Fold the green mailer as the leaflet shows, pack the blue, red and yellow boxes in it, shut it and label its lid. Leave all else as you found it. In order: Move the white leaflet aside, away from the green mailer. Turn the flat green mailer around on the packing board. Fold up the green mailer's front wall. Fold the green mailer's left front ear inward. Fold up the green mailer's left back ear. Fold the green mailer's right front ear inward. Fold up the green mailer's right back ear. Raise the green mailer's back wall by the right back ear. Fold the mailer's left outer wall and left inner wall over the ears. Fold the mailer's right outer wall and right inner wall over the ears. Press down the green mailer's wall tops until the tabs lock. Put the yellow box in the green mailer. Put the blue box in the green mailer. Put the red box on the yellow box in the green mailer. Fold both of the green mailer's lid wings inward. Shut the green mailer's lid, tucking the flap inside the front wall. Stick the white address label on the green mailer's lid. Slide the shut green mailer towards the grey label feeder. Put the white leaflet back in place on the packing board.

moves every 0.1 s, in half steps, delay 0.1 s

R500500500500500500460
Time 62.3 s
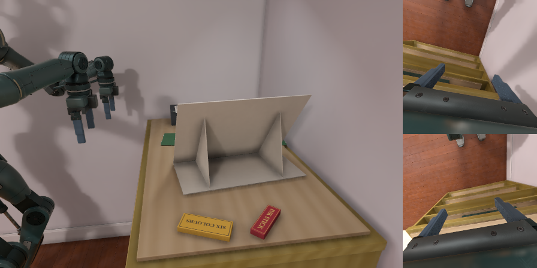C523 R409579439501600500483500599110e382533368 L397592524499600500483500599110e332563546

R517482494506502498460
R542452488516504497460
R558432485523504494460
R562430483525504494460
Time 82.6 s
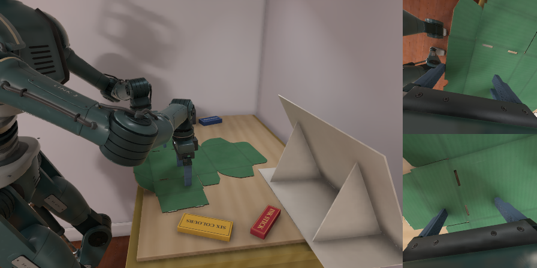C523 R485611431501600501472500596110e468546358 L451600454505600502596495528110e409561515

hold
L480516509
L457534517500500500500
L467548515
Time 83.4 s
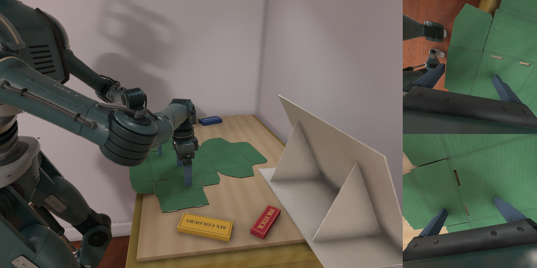C523 R485611431501600501472500596110e468546358 L447609457505600502596494528110e402563518

L544446511
L565446518499500498500
L579458522
L589482525
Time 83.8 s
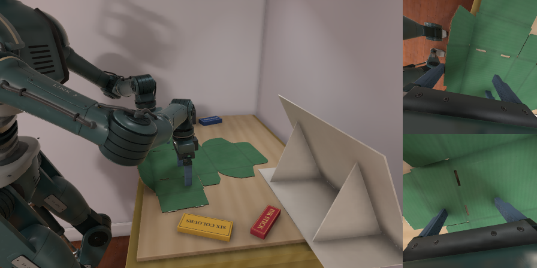C523 R485611431501600501473500596110e468546358 L456597460503600501596496527110e408559517

L587508526
L573526524
L559538520
L545546514
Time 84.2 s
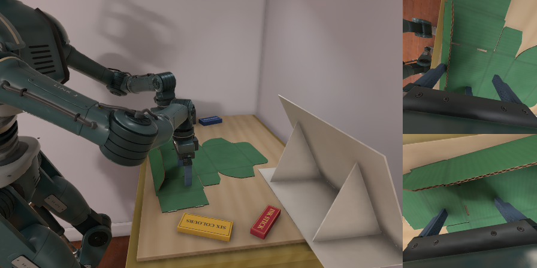C523 R485611431501600501473500596110e468546358 L472599464504600501596496528110e415555515

L528542509
L501506504503498495500
L477474501502494493500
L455458511502486493500
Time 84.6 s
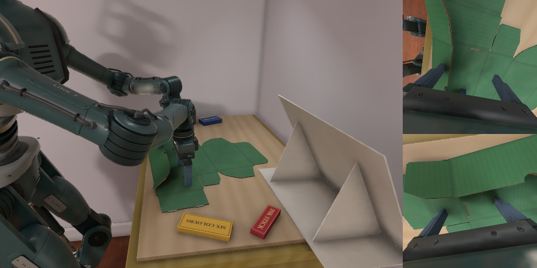C523 R485611431501600501473500596110e468546358 L474601465504600501596496529110e417555513

L445456525501476496500
L441458532499470496500e462480551
L445462531499472498500e468464557
L465476520500482500500e482472535
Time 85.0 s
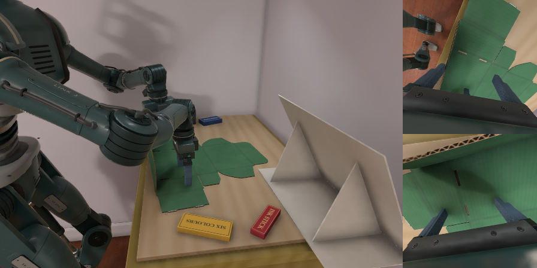C523 R485611431501600501473500596110e468546358 L461590471507600502588493547110e408551525

L487494506
hold
hold
hold
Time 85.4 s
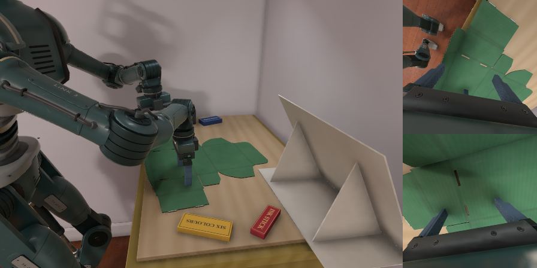C523 R485611431501600501473500596110e468546358 L459589472507600502586493550110e408550526

hold
L503504501
hold
hold
hold
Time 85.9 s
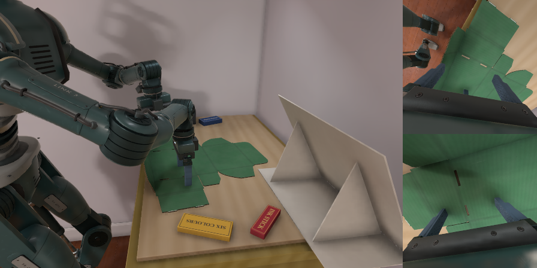C523 R485611431501600501473500596110e468546358 L459589472507600502586493550110e408550526

L475504532500498500500
L448508560500494500500
L444516565498492501500
L453530556498488501500
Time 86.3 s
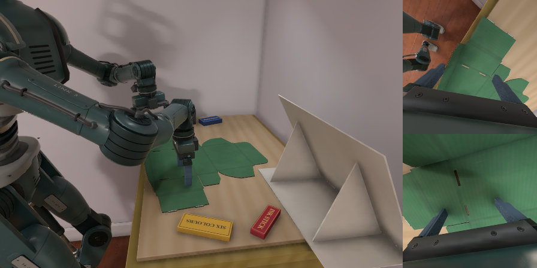C523 R485611431501600501473500596110e468546358 L450591482507600502585493553110e396548534

L472558537498478501500
L491578524498470501500
L510552528498466501500
L523512539497466499500
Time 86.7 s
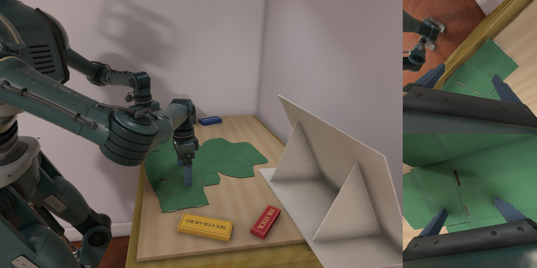C523 R485611431501600501473500596110e468546358 L447603489506600502572494569110e387550536

L544488536497464499500
L559482526497462499500
L561482501497464499500
L552486474497464499500
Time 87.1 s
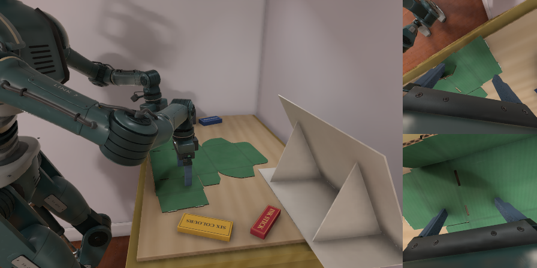C523 R485611431501600501473500596110e468546358 L456601494507600502553495585110e389550535

L534498451497464499500
L513510439498464501500
L491518442498464501500
L475520451497464499500
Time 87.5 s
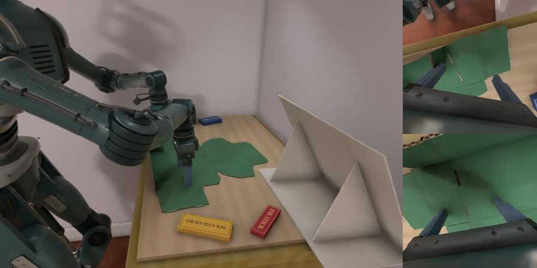C523 R485611431501600501473500596110e468546358 L461600483506600502528496596110e399555528

L461522458497464499500
L453524465498462501500
L459522480498462501500
L477506493500466500500
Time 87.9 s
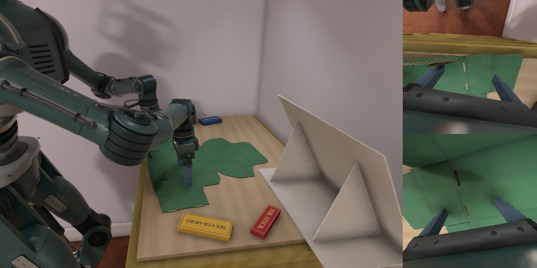C523 R485611431501600501473500596110e468546358 L452603475507600501500499600110e395560524

L491456503500478500500e507488508
L502420512e530456526
L515430537501494504500e525436544
L522462564498490507500e504442543
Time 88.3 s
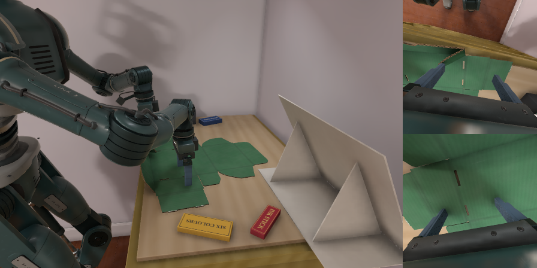C523 R485611431501600501473500596110e468546358 L451592477507600502486499599110e396558526

L527488586496486508500e484460535
L532504595498486507500
L543520589500488506500
L553534577501492504500
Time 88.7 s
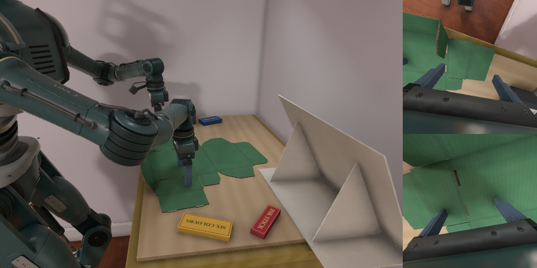C523 R485611431501600501472500596110e468546358 L457591495501600501476499597110e395548534

L567548566503496503500
L572556556505498503500
L574560551
L569560549506500500500
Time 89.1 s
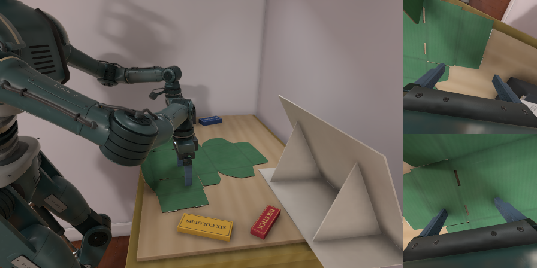C523 R485611431501600501472500596110e468546358 L471601509498600503472497596110e400548532

L549554532
L524546509
L511526490
L510510480
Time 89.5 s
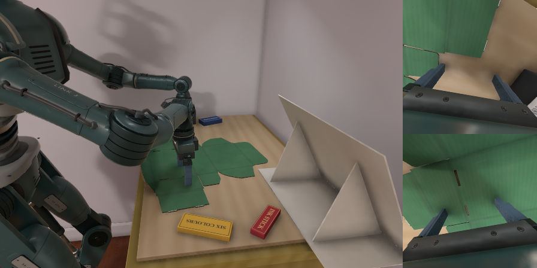C523 R485611431501600501472500596110e468546358 L479611514498600505472495596110e407550526

L507504483
hold
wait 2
L505504490
L505494490
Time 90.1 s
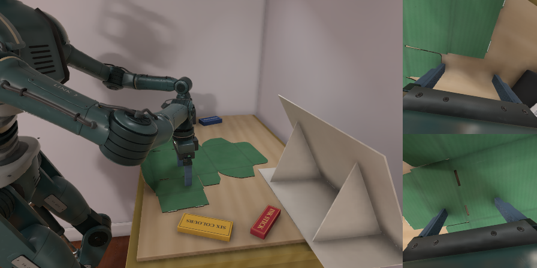C523 R485611431501600501472500596110e468546358 L480611513498600506472494596109e408551525

L505482490
L507468483
L509458476
L512456466
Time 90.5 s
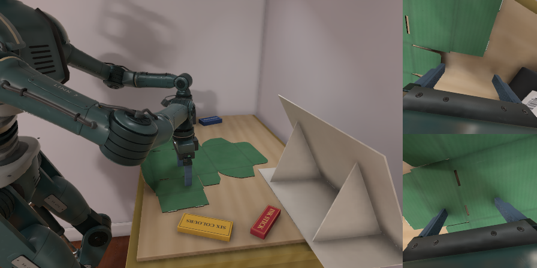C523 R485611431501600501472500596110e468546358 L480606512498600507472493596109e408550526

L514460455
L518470446496502499500
L518484441494502500500
L518504441493500498500e519504481
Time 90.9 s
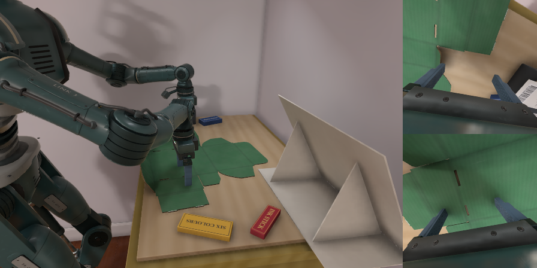C523 R485611431501600501472500596110e468546358 L483597504499600504473496596110e412548524

L517522444493500498500
L516532448
L517530450
L515536457
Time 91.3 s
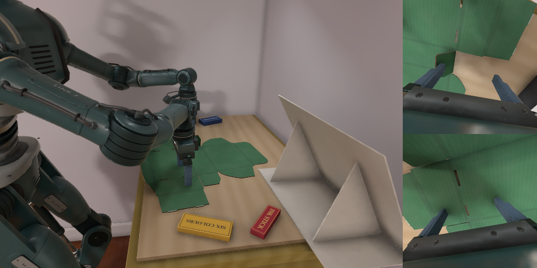C523 R485611431501600501472500596110e468546358 L486600492500600500473500596110e416550519

L512542466
L509546476
L506536485
L505482490
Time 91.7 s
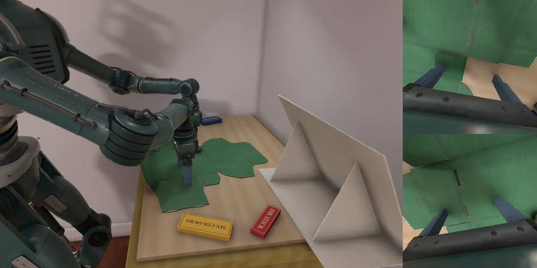C523 R485611431501600501472500596110e468546358 L488609485500600500473500596110e418553513

L499430492
L470434485
L437472477
L424508468e458520525
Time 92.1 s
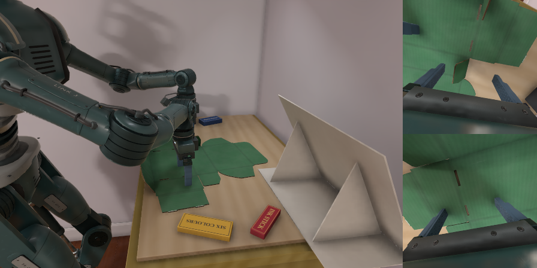C523 R485611431501600501472500596110e468546358 L483598482501600500473500596110e418551515

L423530460
L430546456
R494522496 L442552458
R491490492e499502492 L465546472
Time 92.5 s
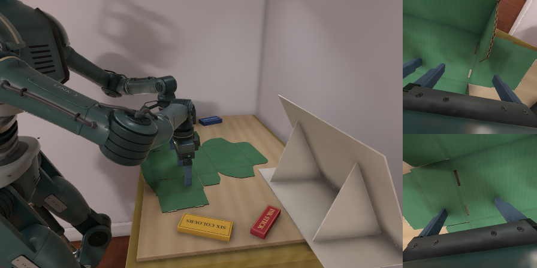C523 R485611431501600501472500596110e468546358 L467605473501600500473500596110e409557519

R488450489499498503500 L485538488
R488416489 L497532497
R485414488500502500500 L500528500
R490448491 L500524500
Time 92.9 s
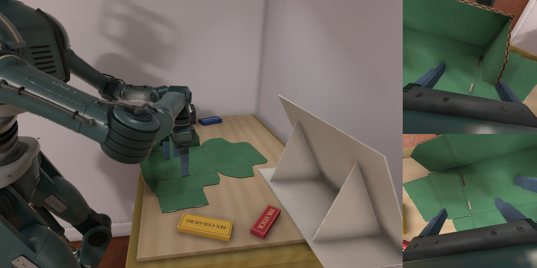C523 R482598429500600500472500596110e469543355 L463611471501600500473500596110e405561518

hold
R503502501
hold
R500500500500500500460
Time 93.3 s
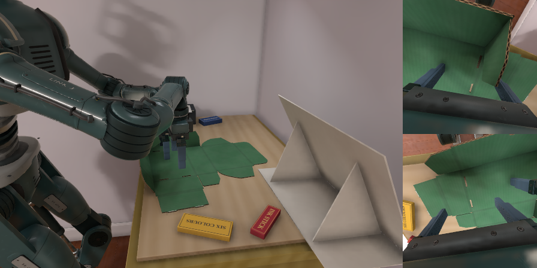C523 R481594428500600500473500596110e470540353 L463611471500600500473500596110e405561517

R494494487500500500460
R485490473500500500460
R479488469500500500460
R478486467498500501460
